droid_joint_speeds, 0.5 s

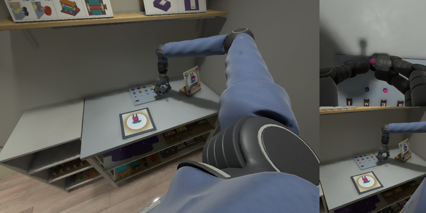R joints 105 66 -120 90 -75 6 44, 725 -628 856, -1 0 -100, 34 94 0, 10, tips 0 -18 159, 15 14 160, -15 14 160. Torso joints 674. Camera 117 -64 1494, 54 -48 -69, -66 -75 0

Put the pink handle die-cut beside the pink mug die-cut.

[-0.03, -0.09, 0.07, 0.45, 0.00, -0.12, 0.56, 0.96, 0.000, 0.000, 0.000, 0.000, 0.000, 0.000, 0.000, 0.000, 0.000, -0.002]
